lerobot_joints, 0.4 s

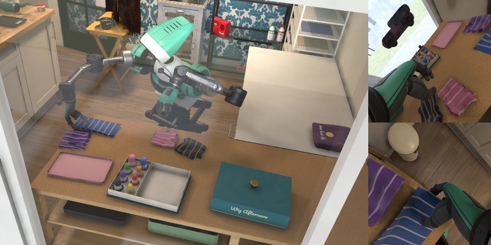R joints 112 33 -87 62 96 -93 94, 661 -165 796, -29 63 -72, 31 -65 -69, 68, tips 15 5 124, 23 88 125, 6 88 125, -10 40 66, -21 39 60. L joints 151 77 -94 122 89 -91 49, 493 278 990, -1 -1 -100, -100 -7 1, 24, tips 15 -27 124, 24 -66 125, 6 -66 125, -10 -40 66, -22 -39 59. Torso joints 88. Base. Camera 1626 1172 1993, -67 -45 -59, -60 80 7
{"right_j1.pos": 112.2, "right_j2.pos": 33.1, "right_j3.pos": -87.2, "right_j4.pos": 61.7, "right_j5.pos": 96.2, "right_j6.pos": -93.2, "right_j7.pos": 94.0, "right_grip.pos": 71, "right_thumb_x.pos": 14.9, "right_thumb_y.pos": 5.3, "right_thumb_z.pos": 124.4, "right_index_x.pos": 23.5, "right_index_y.pos": 88.0, "right_index_z.pos": 125.1, "right_middle_x.pos": 6.1, "right_middle_y.pos": 88.1, "right_middle_z.pos": 124.9, "right_ring_x.pos": -10.0, "right_ring_y.pos": 40.4, "right_ring_z.pos": 66.2, "right_little_x.pos": -21.0, "right_little_y.pos": 38.9, "right_little_z.pos": 59.7, "left_j1.pos": 151.2, "left_j2.pos": 76.8, "left_j3.pos": -94.4, "left_j4.pos": 122.2, "left_j5.pos": 89.0, "left_j6.pos": -90.9, "left_j7.pos": 49.0, "left_grip.pos": 25, "left_thumb_x.pos": 15.5, "left_thumb_y.pos": -27.3, "left_thumb_z.pos": 124.3, "left_index_x.pos": 24.0, "left_index_y.pos": -66.0, "left_index_z.pos": 125.5, "left_middle_x.pos": 6.3, "left_middle_y.pos": -66.5, "left_middle_z.pos": 125.0, "left_ring_x.pos": -9.8, "left_ring_y.pos": -40.0, "left_ring_z.pos": 66.0, "left_little_x.pos": -21.6, "left_little_y.pos": -39.4, "left_little_z.pos": 59.3, "t1.pos": 88.0, "forward.pos": 0.0, "left.pos": 0.0, "turn_left.pos": 0.0}

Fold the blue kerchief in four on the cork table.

{"right_j1.pos": 113.8, "right_j2.pos": 32.7, "right_j3.pos": -86.9, "right_j4.pos": 62.9, "right_j5.pos": 95.5, "right_j6.pos": -94.9, "right_j7.pos": 95.7, "right_grip.pos": 71, "right_thumb_x.pos": 15.0, "right_thumb_y.pos": 5.4, "right_thumb_z.pos": 124.4, "right_index_x.pos": 23.4, "right_index_y.pos": 88.2, "right_index_z.pos": 125.1, "right_middle_x.pos": 6.0, "right_middle_y.pos": 88.3, "right_middle_z.pos": 124.9, "right_ring_x.pos": -10.1, "right_ring_y.pos": 40.5, "right_ring_z.pos": 65.9, "right_little_x.pos": -20.7, "right_little_y.pos": 38.8, "right_little_z.pos": 59.7, "left_j1.pos": 151.2, "left_j2.pos": 76.8, "left_j3.pos": -94.4, "left_j4.pos": 122.2, "left_j5.pos": 89.0, "left_j6.pos": -90.9, "left_j7.pos": 49.0, "left_grip.pos": 25, "left_thumb_x.pos": 15.5, "left_thumb_y.pos": -27.4, "left_thumb_z.pos": 124.3, "left_index_x.pos": 24.4, "left_index_y.pos": -65.5, "left_index_z.pos": 125.7, "left_middle_x.pos": 6.2, "left_middle_y.pos": -67.3, "left_middle_z.pos": 125.4, "left_ring_x.pos": -9.8, "left_ring_y.pos": -40.2, "left_ring_z.pos": 66.5, "left_little_x.pos": -21.4, "left_little_y.pos": -39.2, "left_little_z.pos": 58.8, "t1.pos": 88.0, "forward.pos": 0.0, "left.pos": 0.0, "turn_left.pos": 0.0}
